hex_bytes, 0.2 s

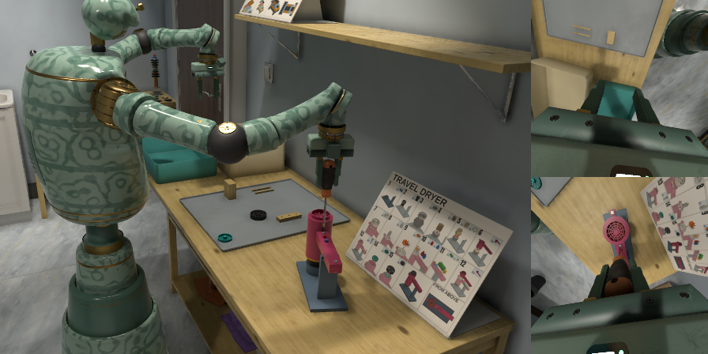R 176 477 1158, 0 100 0, 99 0 11, 33. L -198 402 1759, 0 100 -1, -89 0 -46, 50. Base. Camera 792, 1 38 93, 100 -3 0

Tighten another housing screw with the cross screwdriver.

8007E58017FF808270CAE8008008008008008008B0800800800
